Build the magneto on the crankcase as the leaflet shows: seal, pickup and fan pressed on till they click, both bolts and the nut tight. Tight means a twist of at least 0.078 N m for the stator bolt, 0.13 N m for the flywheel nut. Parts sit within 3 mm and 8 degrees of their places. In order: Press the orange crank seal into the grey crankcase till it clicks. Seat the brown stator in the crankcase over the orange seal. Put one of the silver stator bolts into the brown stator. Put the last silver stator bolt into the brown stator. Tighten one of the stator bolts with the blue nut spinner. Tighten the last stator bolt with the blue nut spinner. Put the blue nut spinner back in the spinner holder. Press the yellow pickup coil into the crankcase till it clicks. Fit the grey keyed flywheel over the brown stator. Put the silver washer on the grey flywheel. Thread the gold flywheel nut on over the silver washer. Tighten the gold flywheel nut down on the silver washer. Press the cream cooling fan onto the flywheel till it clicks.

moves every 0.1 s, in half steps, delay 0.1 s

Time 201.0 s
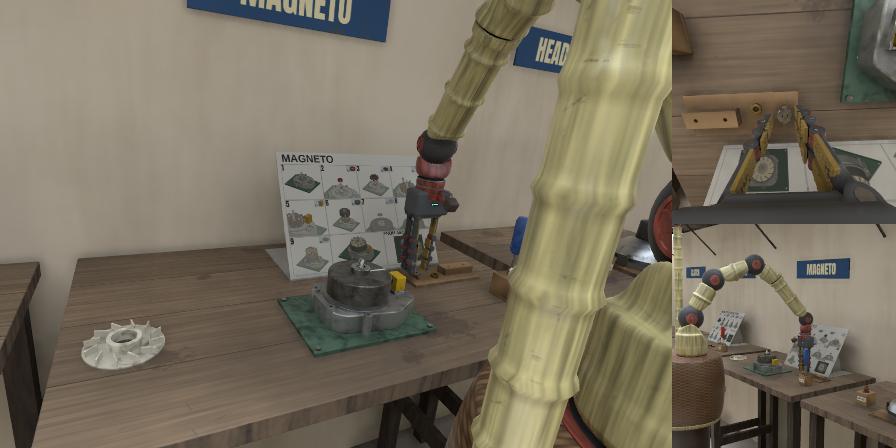C517 R557589477500600500410500456035e567445402

R502508498
hold
R502498500
R502498498
hold
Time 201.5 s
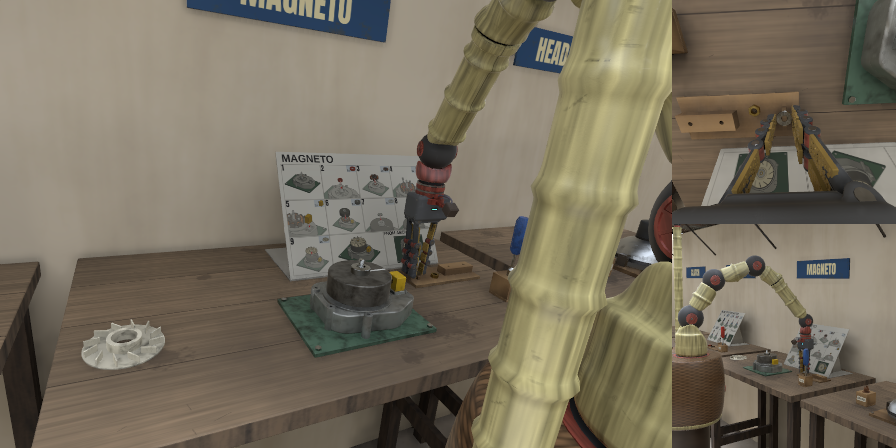C517 R557590477500600500410500456025e567446403

hold
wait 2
R499472492500498500500
R491446483500496500500
R473436462500492500500
R457446438500490500500
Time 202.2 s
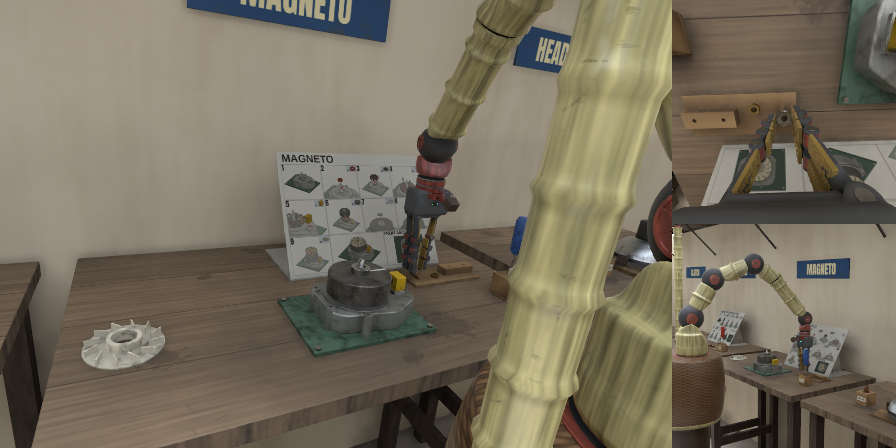C517 R555583474500600501411500454024e566439397

R447454428500488500500
R444454424498486500500
R444456424498486500500
R445458426498486500500
R444458424498484502500
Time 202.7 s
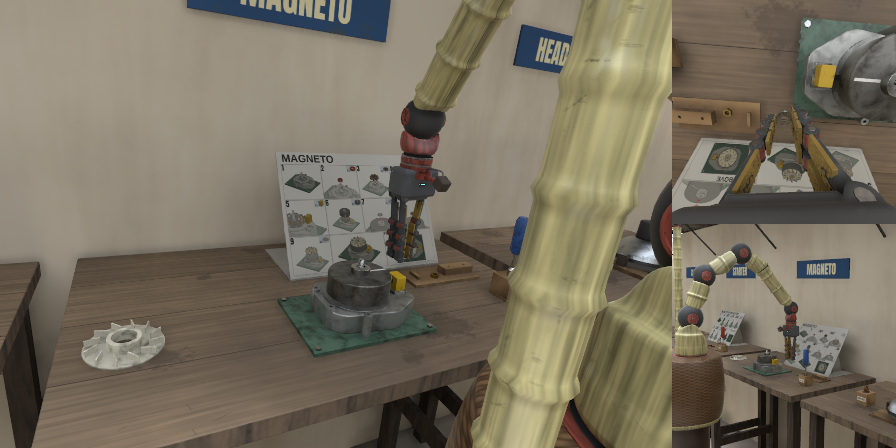C517 R542573457500600501417501444024e561429383

R444456424498484502500
R444456422498486500500
R442456425496486501500
R447462430496488503500
R455474441498492502500
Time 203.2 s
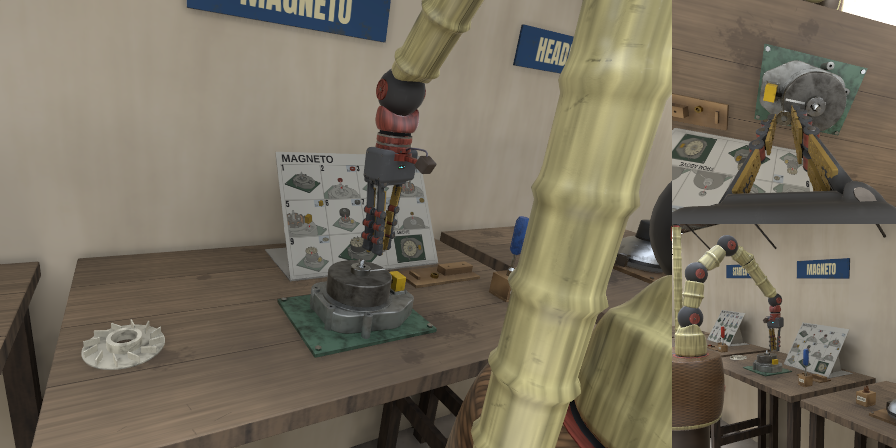C517 R524561434500600501426500432024e557418364

R471498460498494502500
R486518478498496500500
R495518493
hold
hold
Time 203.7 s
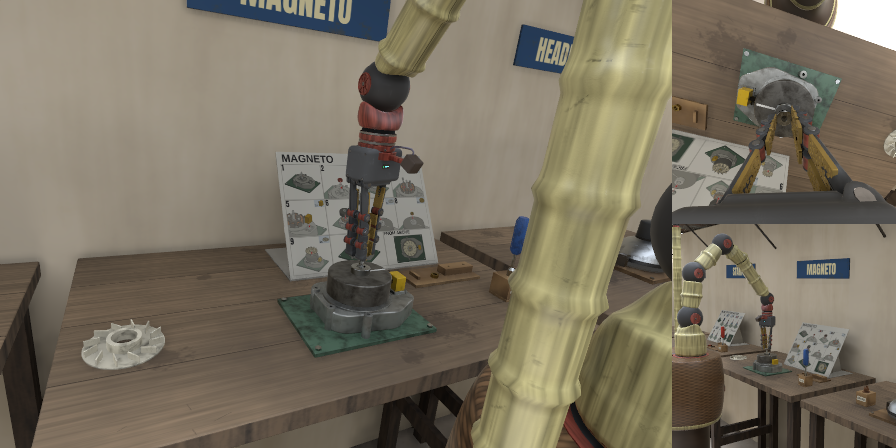C517 R518562427500600500429500430024e555418362

hold
hold
hold
R502502500
R504504497
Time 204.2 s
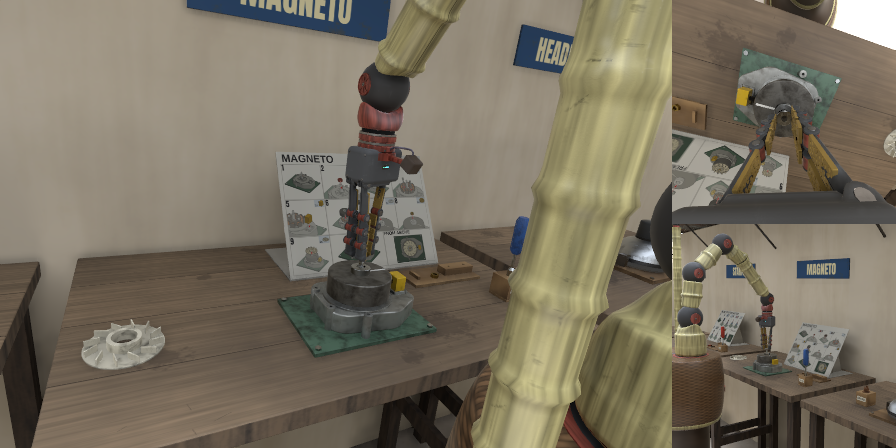C517 R518562427500600500429500430024e555418362

R504504497
R502504498
R502504498
R502506500
R502506500
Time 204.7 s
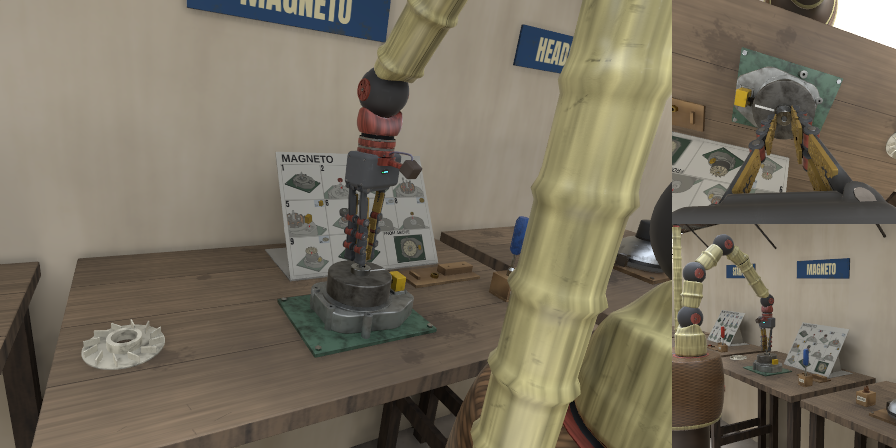C517 R519564427500600500429500430024e555419363

R504508497
R504508497
R504506497
R502502498
hold
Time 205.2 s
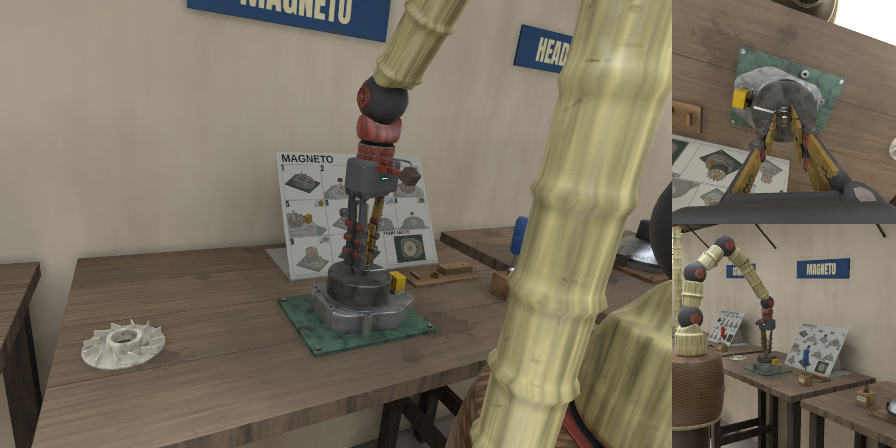C517 R519567427500600500429499430024e554420365

hold
hold
R502494498500498500510
hold
hold
hold
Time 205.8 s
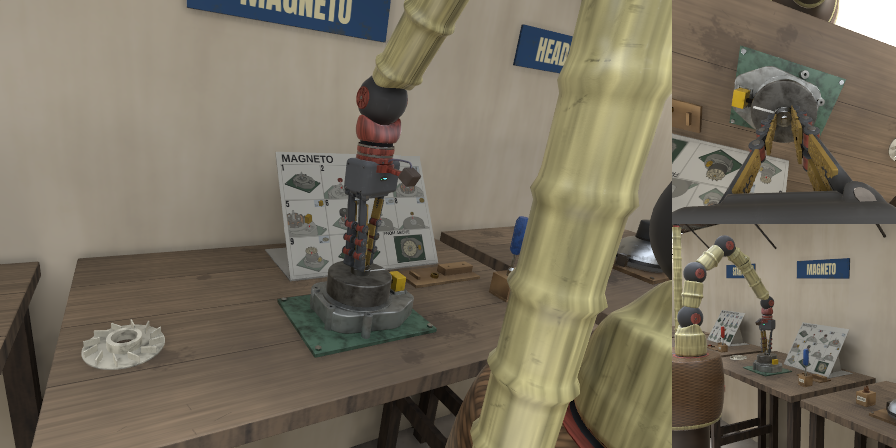C517 R519567427500600500429500429027e554420365

hold
hold
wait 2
R504476499505500503493
R504454501509498505500
R509444507513494506500
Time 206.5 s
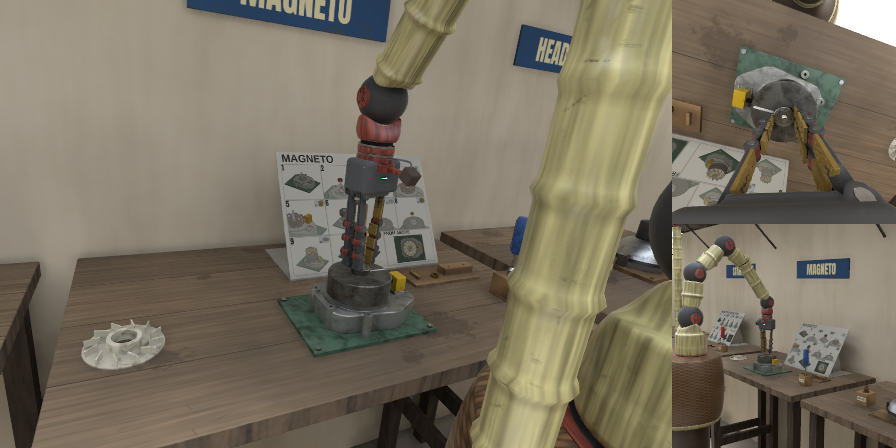C517 R519564427498600502430500429034e556418361

R516450511517490507500
R524464522520490509500
R531480529521492506500
R532496533521492504500
R532504533523490504500
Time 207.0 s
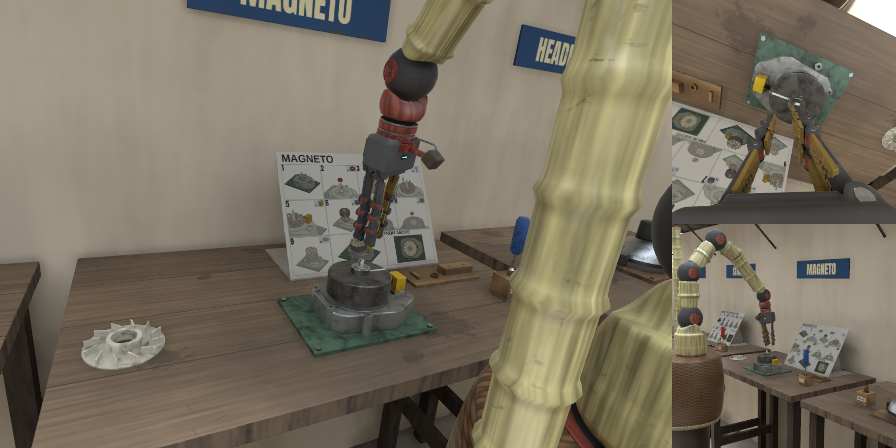C517 R524555433491598519435509424027e563414353

R534508531523490504500
R536510532525488502500
R541514538524488500500
R546518543526486496500e503516532
R558522555525482490500
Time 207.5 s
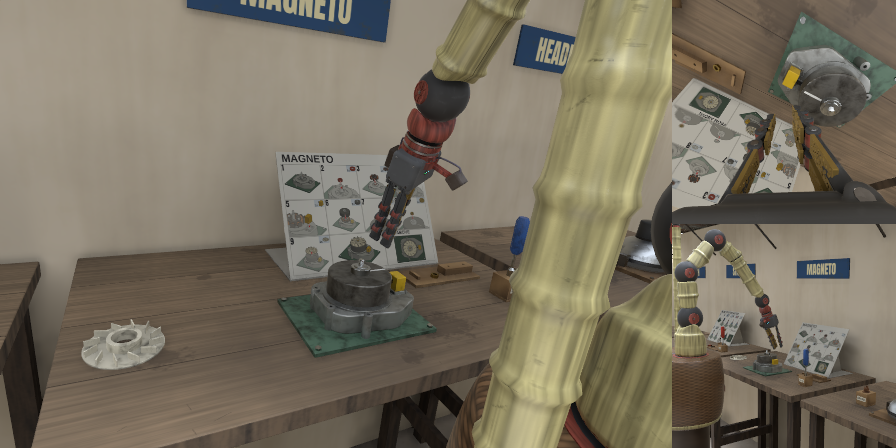C517 R533560443486592538443524421027e567415354

R566528564520478486500
R572530567509478482500
R575528568499478480500
R569524561490480479500e514528579
R562522552483482483500e515536564
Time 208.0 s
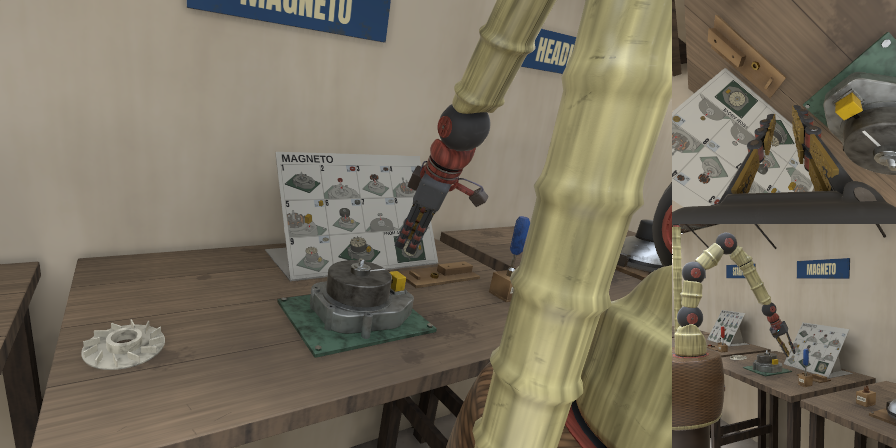C517 R548567459490589545463539416027e568418369

R552514542480484487500e514536558
R544514533480488489500e509534563
R538514530480490491500e505536562
R533514529478490492500e507538562
R533514527479490494500e506542560
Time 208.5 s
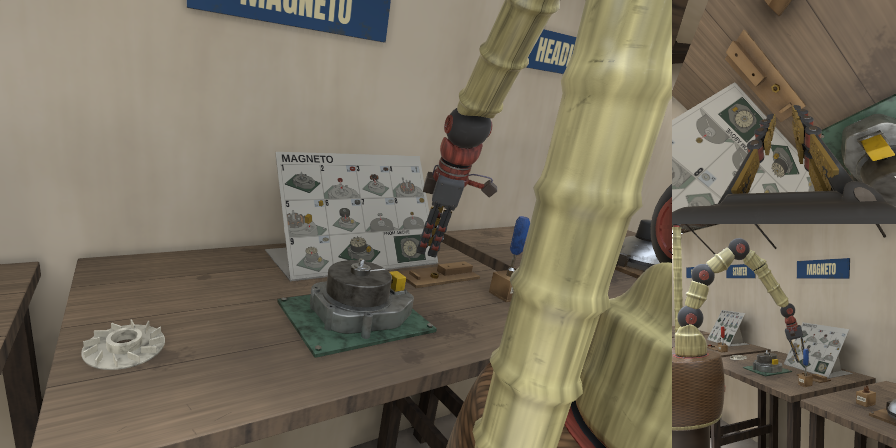C517 R562573471496597524480523405027e572428386

R531514527479492496500
R528520524479492496500
R524526520481492495500
R516530511483494497500
R509524505490496500500
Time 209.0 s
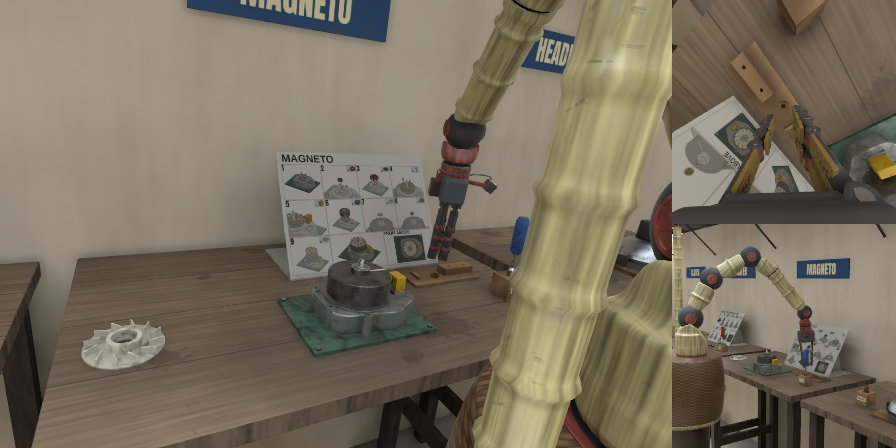C517 R569580478499600504489504401027e574438400

R504514499496498499500
R503502495
R502496498500500500500
R502496498
hold
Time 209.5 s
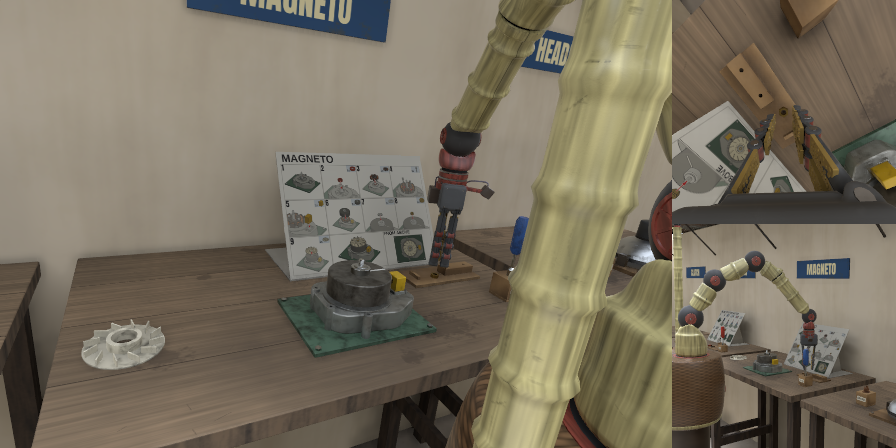C517 R569583478500600500491500400027e574440402

R502498500
R502512500
R500526500500498500500
R500530500
R502522500
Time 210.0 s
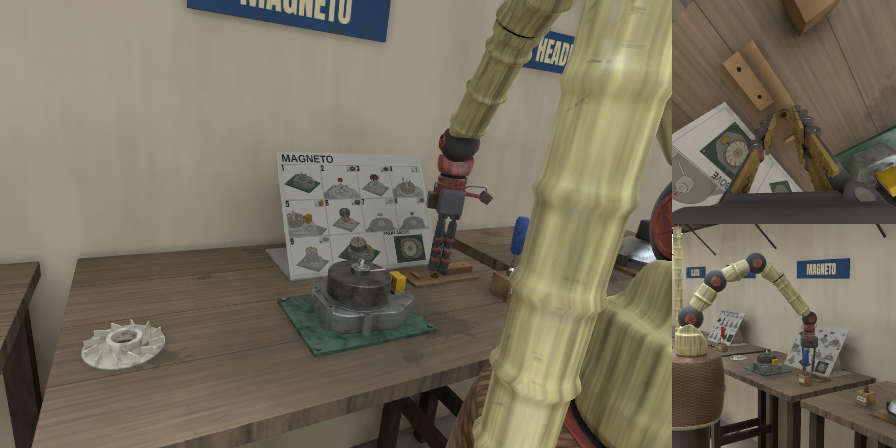C517 R569587479500600499491499400027e574442403

R502516498
R501514496502500502479
R502510498
hold
R502498498
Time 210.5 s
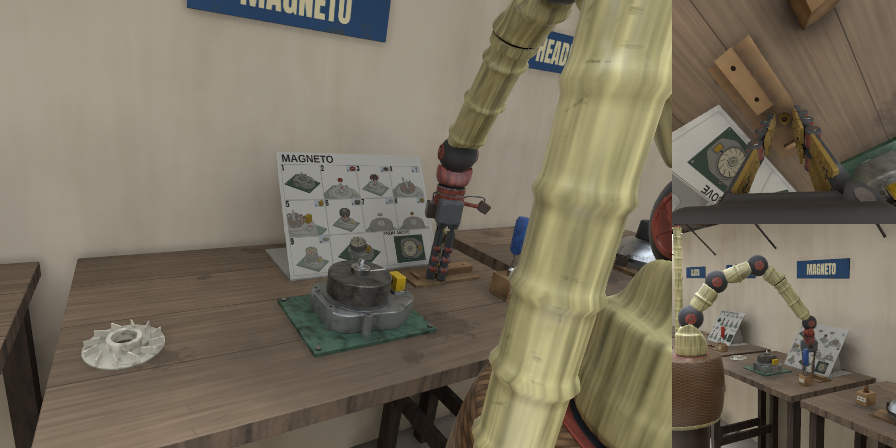C517 R569592479499600500491500400027e574445405

hold
hold
hold
hold
hold
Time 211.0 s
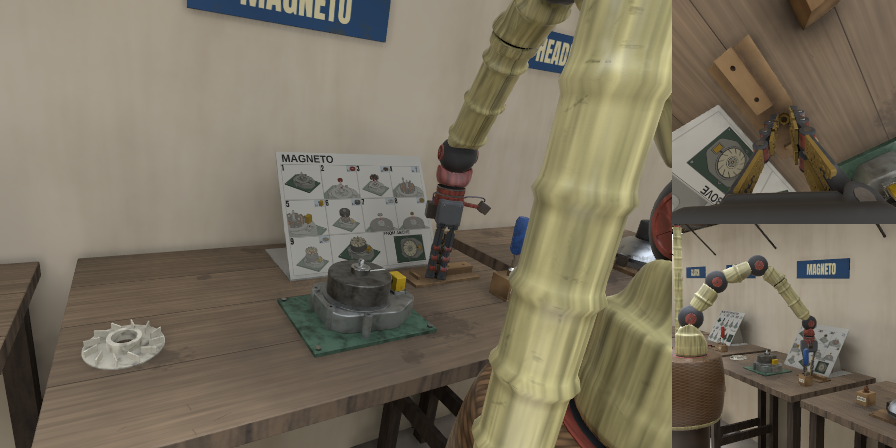C517 R569592479499600500491500400016e574445405

R497470492500494500500
R487442482500486500500
R465434461500478500500
R445446438500470500500
R433456430500466500500
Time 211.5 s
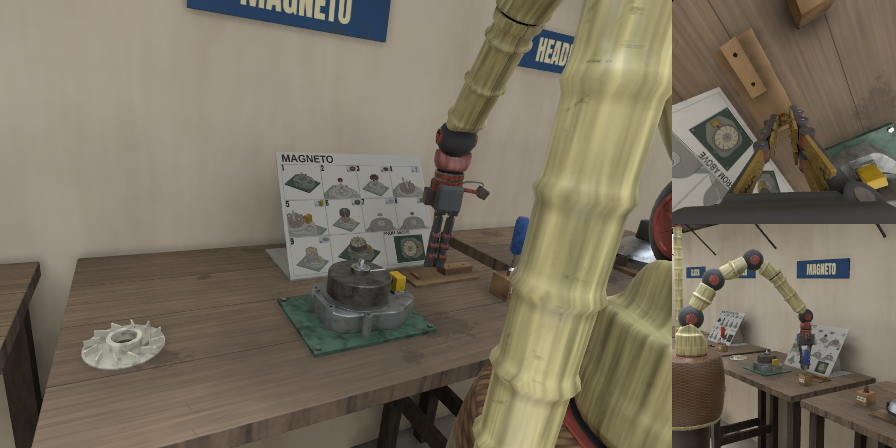C517 R562580471500600501507501400016e570436396

R434460432498464500500
R440464435496462501500
R443464439498462500500
R445464438498464502500
R442462437498464502500
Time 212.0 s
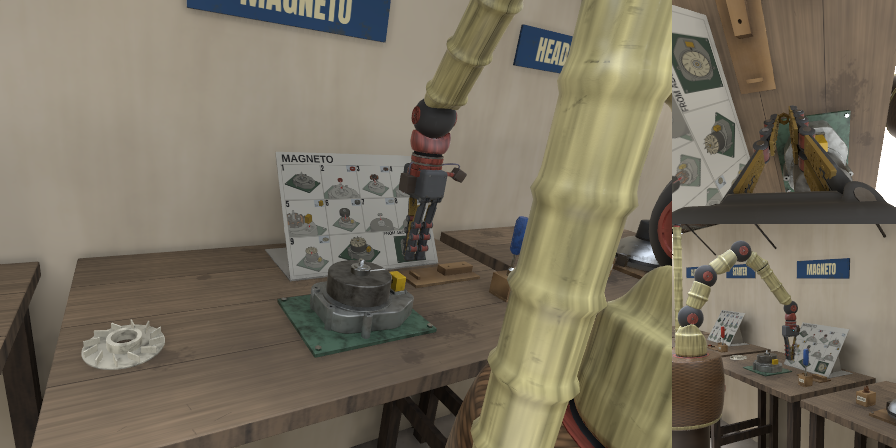C517 R545571454500600501541501409016e563425382

R442462437498462500500
R442462437498462500500
R438462436498462502500
R436462432498464502500
R437462432498468502500
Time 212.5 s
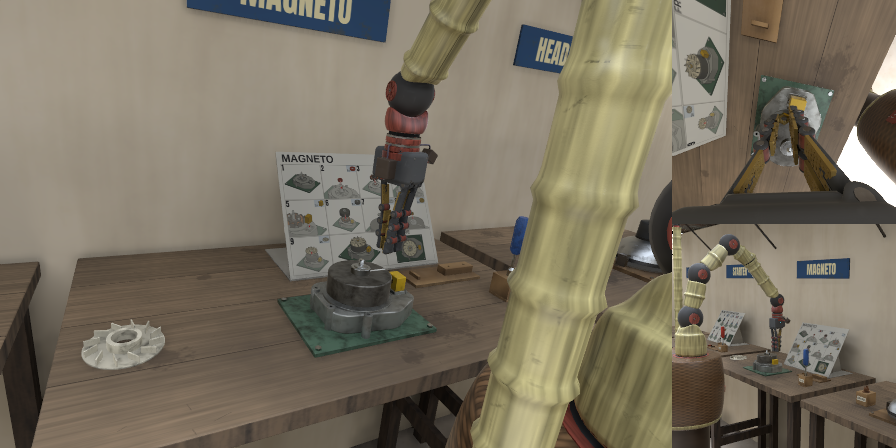C517 R528561436500600500570500428016e558418367

R443470439498472502500
R462496456498478500500
R480518477498486500500
R492520491
hold
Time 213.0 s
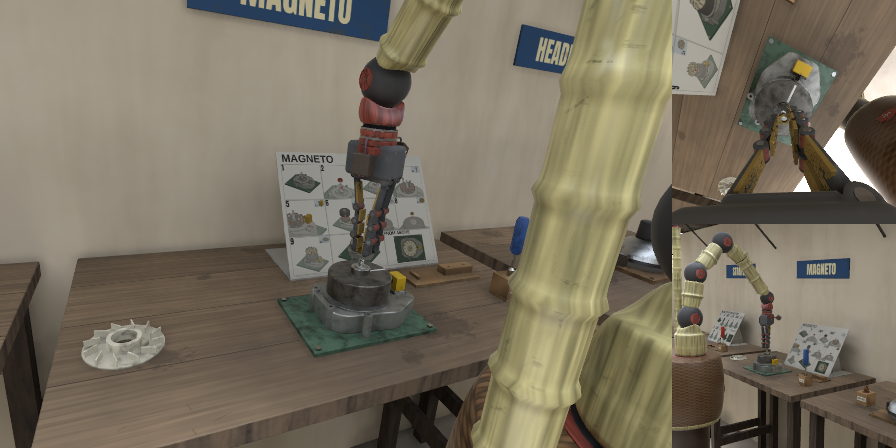C517 R519561427500600499581500441016e555416363

hold
hold
hold
hold
R502502500
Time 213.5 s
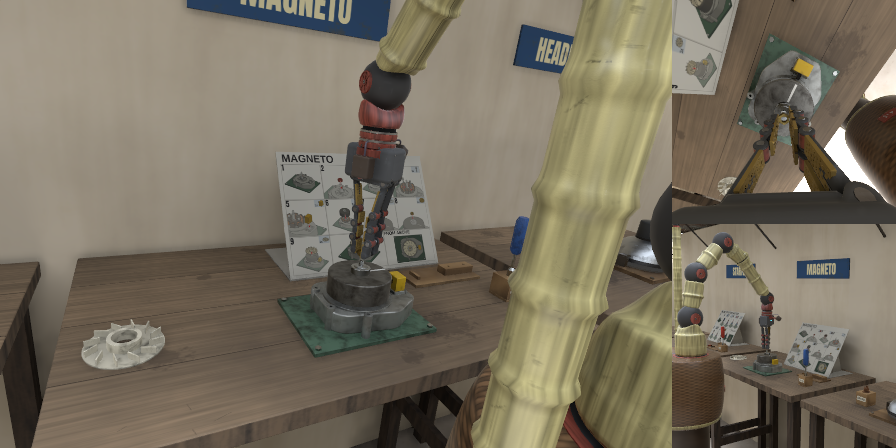C517 R519561426499600499581500441016e555416363

R502504500
R502506500
R502504500
R504504497
R504504497
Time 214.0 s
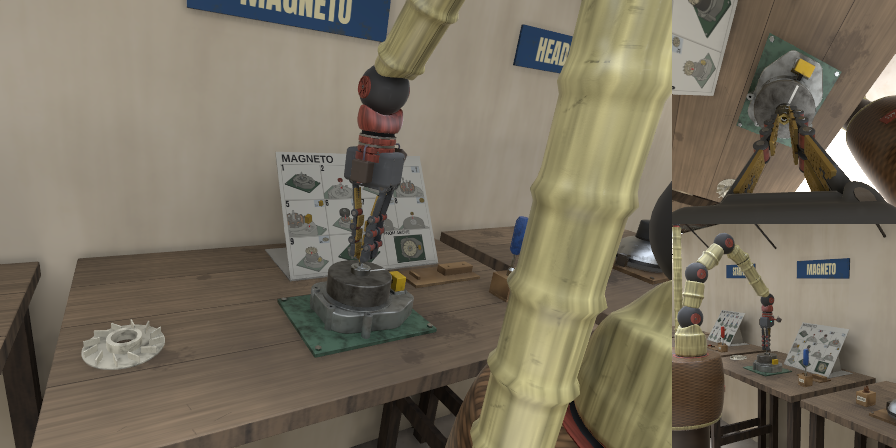C517 R519563427499600499581500441016e554417364

R504508497
R502508498
R502504498
hold
hold
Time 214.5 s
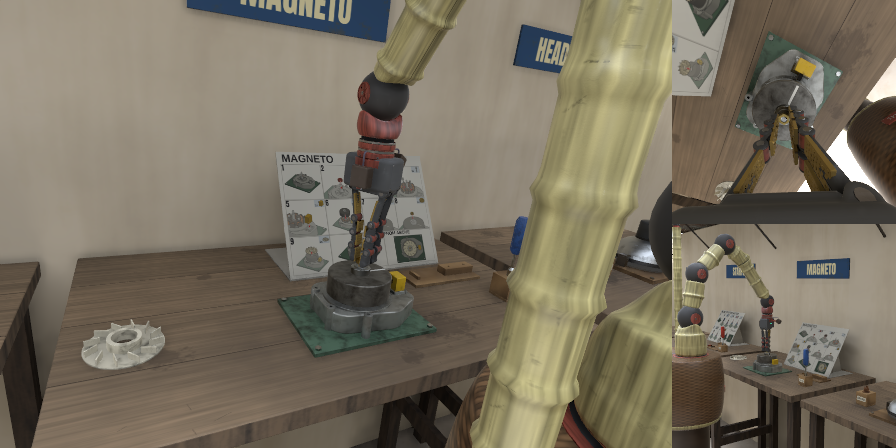C517 R519565427499600499581500441016e554418365

R502498500500546500500
R502498500500592500500
R502498500500608500500
R502498500500610500500
R502498500498610500500
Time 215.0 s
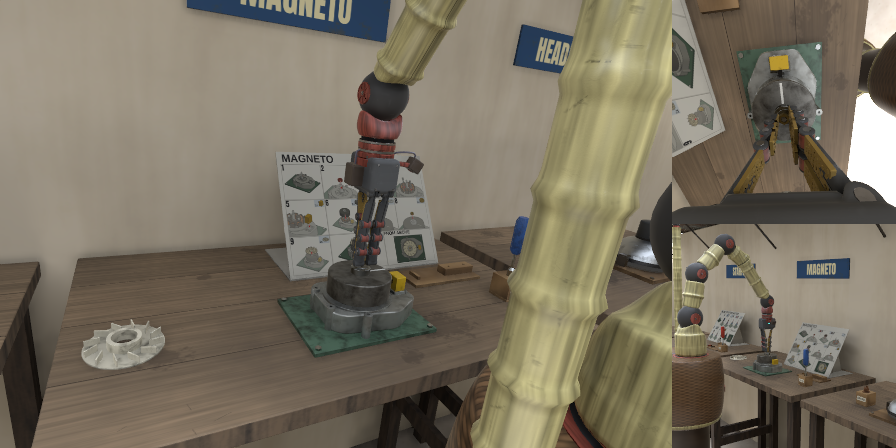C517 R518565427499600500519500402016e554418365

R502498500498610500500
R502498500498610500500
R502498500498610500500
R502498500498610500500
R504498499498610500500
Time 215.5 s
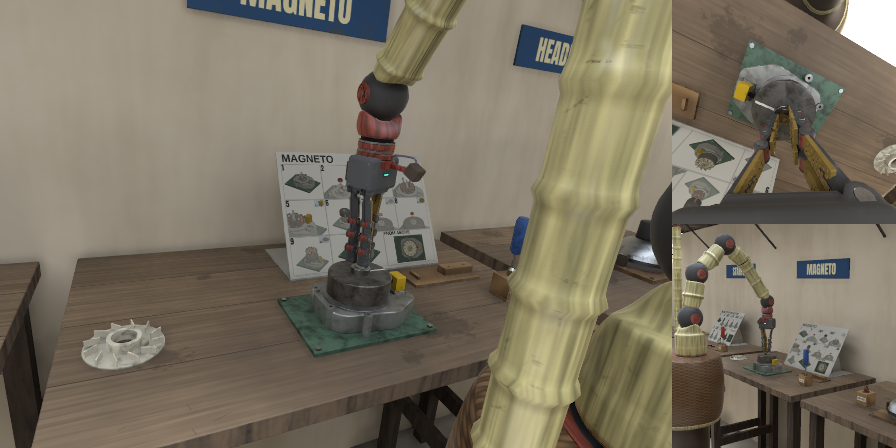C517 R519565427500600499426499433016e554418365

R504498499498610500500
R504498499498610500500
R504498499500610500500
R504498499500612500500
R504498499500612500500
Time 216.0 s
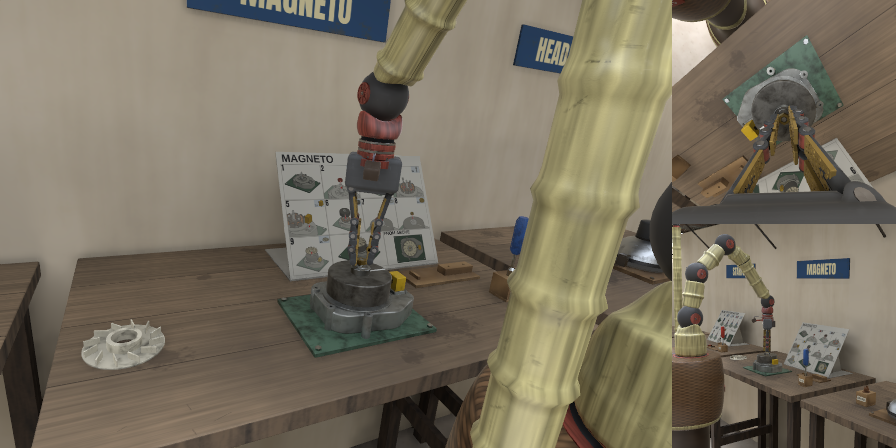C517 R519566427499600499405500530016e554418365

R504498499500610500500
R504498499498610500500
R502498498498610500500
R502498498498610498500
R502498498500610498500
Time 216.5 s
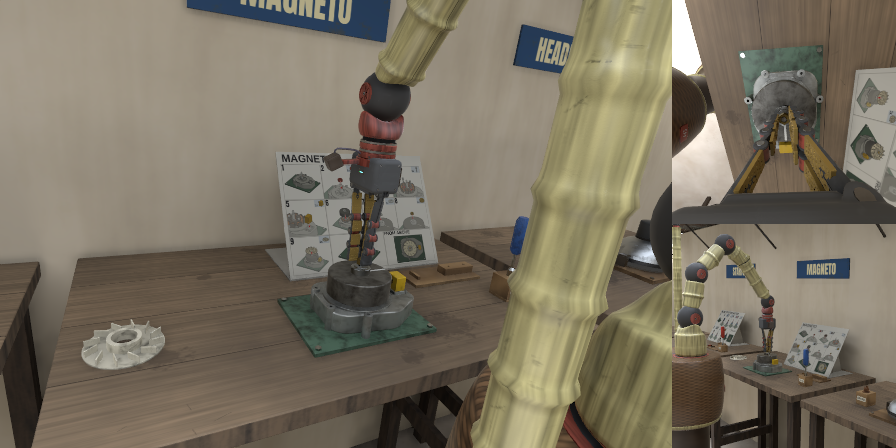C517 R519566427499600499477501597016e554419365

R502498498500610500500
R502498498498610500500
R502498498498610500500
R502498500498604500500
R502498500500564500500
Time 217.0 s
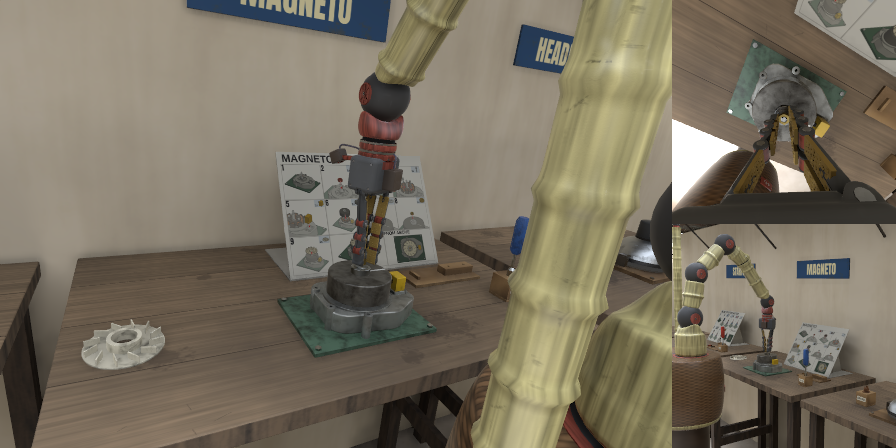C517 R519566427499600499564501577016e554418365

R502498500500522500500
R502498500500504500500
hold
hold
R502498500500498500510
hold
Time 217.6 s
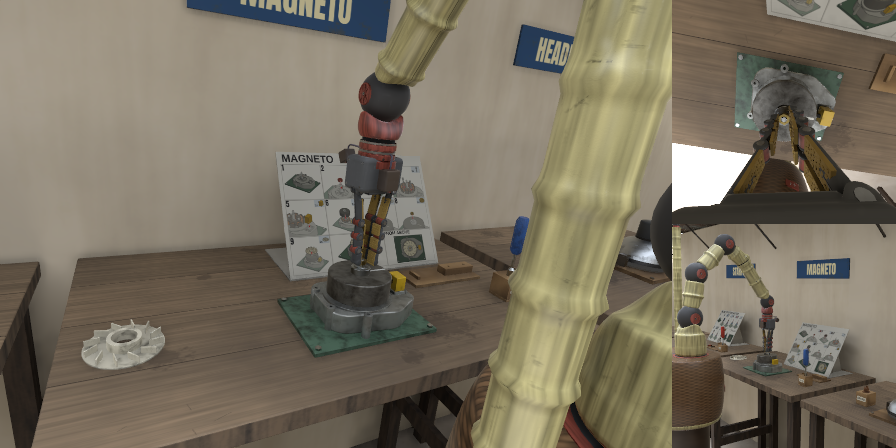C517 R519566427499600499578501563016e554418365

hold
hold
hold
hold
R503496495500494500500
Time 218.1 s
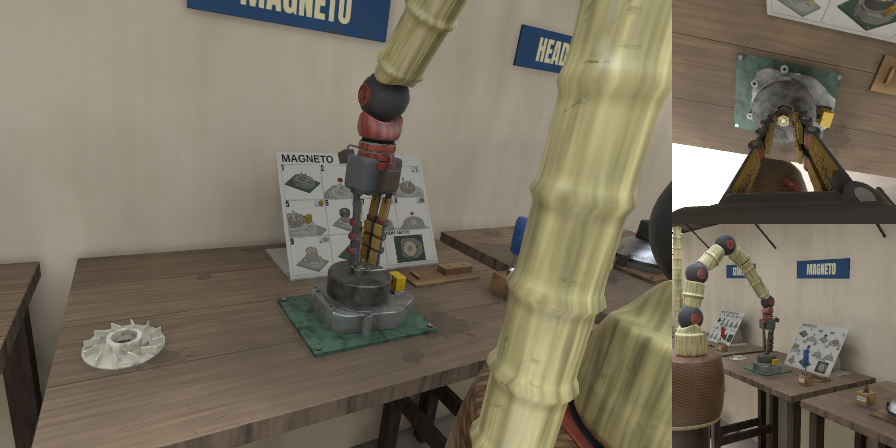C517 R519566427499600499577501563026e554419365

R504496497500456500500
R502496500500414502500
R502496500502396502500
R504496497502394500500
R504496497502394500500
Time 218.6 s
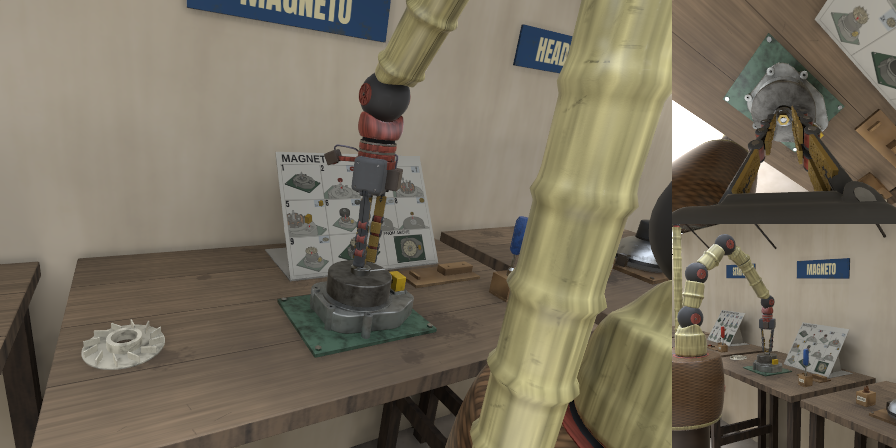C517 R519566427499600499516501599026e554419365

R502496500500392500500e491504516
R502496500500392500500
R502496500500394500500
R502498498500394500500
R502496498502392502500
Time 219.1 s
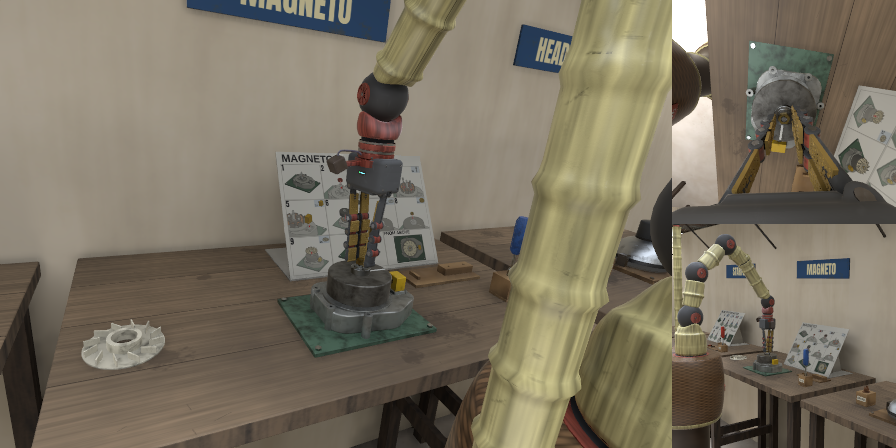C517 R519566427500600499425501566026e554418366

R502496498502392502500
R502496498500394500500
R502496498500394500500
R502498500500392500500
R502496498502392500500
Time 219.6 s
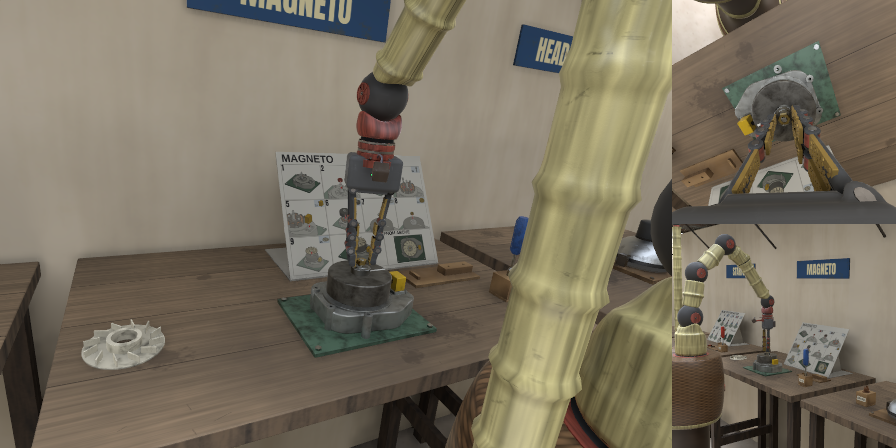C517 R519566427500600499404500472026e554418365

R502496498502394500500
R502496498500394500500
R502496498500392500500
R502496498500392500500
R502496498500394500500
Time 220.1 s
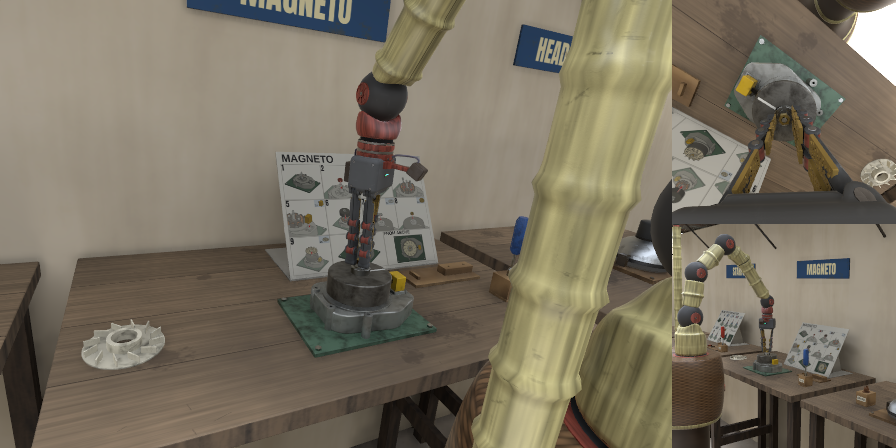C517 R519566427500600499473500404026e554418365

R500496498500394502500
R502496498502392502500
R502496498502392500500
R502496498502394500481
R502496498500394500500
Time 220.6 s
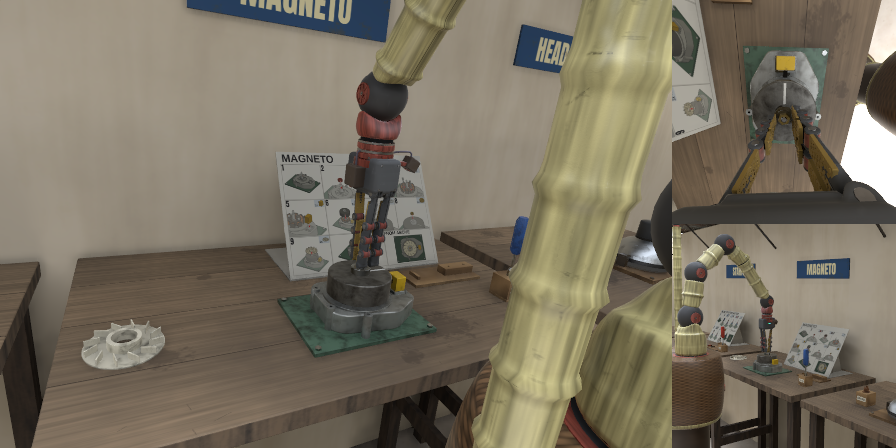C517 R518566427500600500567500425026e554418365

R504496497500400500500
R502496500500438500500
R502496500500478500500
hold
hold
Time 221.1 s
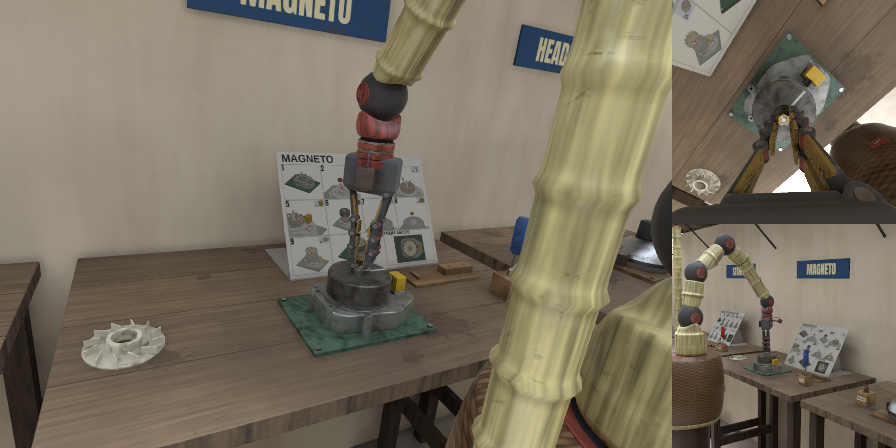C517 R519566427500600499594500465017e554418365

R502496500502546500500
R502496500502590500500
R502496500500606502500
R502496500500606502500
R502496500500606500500
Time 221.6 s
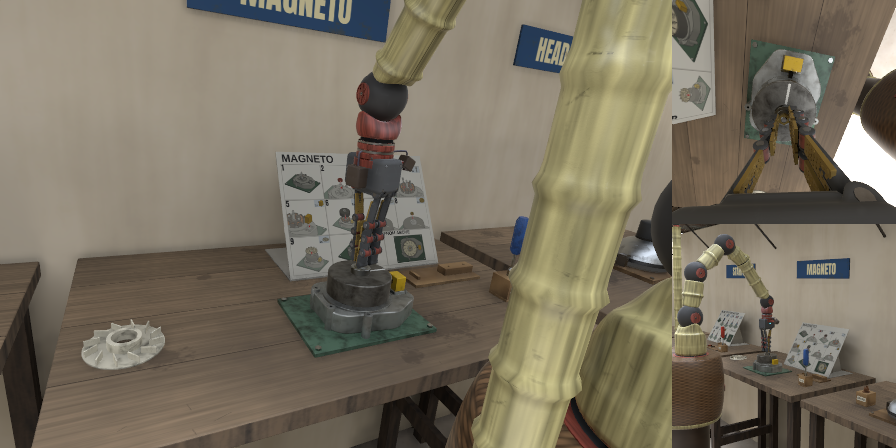C517 R519566427500600500546500411016e554419365

R502496500500608500500
R502496500500608500500
R502496500500608500500
R502496500500606500500
R502496500500606500500
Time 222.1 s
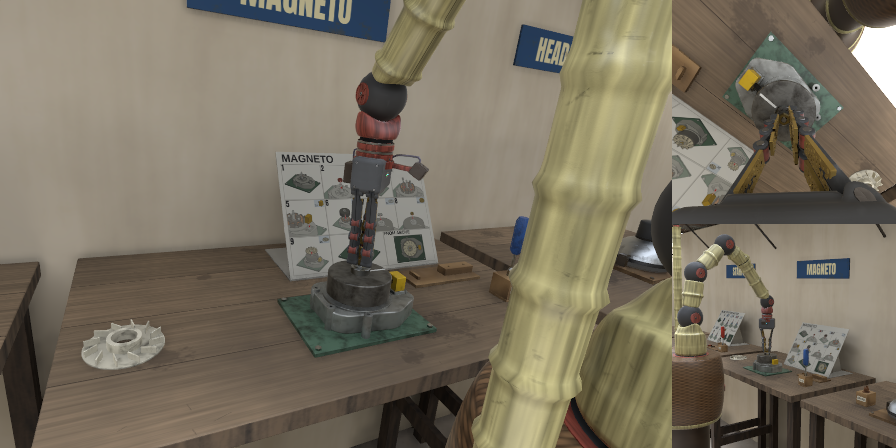C517 R519566427500600499450500413016e554419365

R502496500500608500500
R502496500500608500500
R504496499500606500500
R504496499500606500500
R504496499500608500500
